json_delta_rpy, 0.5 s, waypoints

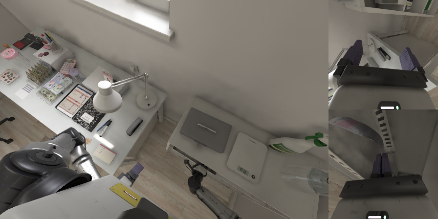R 313 -203 764, 89 -4 -45, 43 -18 88, 2. L 79 116 934, 81 -16 -57, -56 11 -82, 94. Base. Camera 209 27 1634, 32 17 -93, 48 -88 0

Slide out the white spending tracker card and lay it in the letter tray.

{"right": {"position": {"x": 17.2, "y": -11.1, "z": -48.1}, "rotation": {"roll": -5.5, "pitch": 15.7, "yaw": 4.0}, "grip": 0.00}, "left": {"position": {"x": 0.1, "y": -0.5, "z": -0.2}}, "base": {"forward": 0.0, "left": 0.2, "turn_left": 0.0}}
